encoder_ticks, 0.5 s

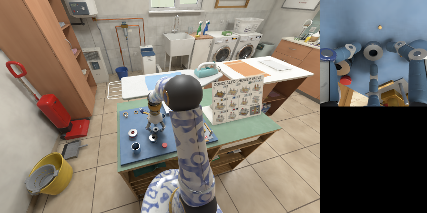R joints -5 26 0 110 0 44 75, 486 40 45, -1 0 -100, 35 -94 0, 53, tips 0 -34 146, 29 17 147, -30 17 147. Torso joints 506. Base. Camera 21 130 685, 71 -18 -68, -25 -97 0
1989,2340,2049,3303,2049,2554,2899,53,0,-34,146,29,17,147,-30,17,147,506,0,0,2048

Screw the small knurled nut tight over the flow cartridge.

1987,2350,2047,3312,2047,2530,2901,51,0,-34,147,28,16,147,-28,16,147,506,0,0,2048
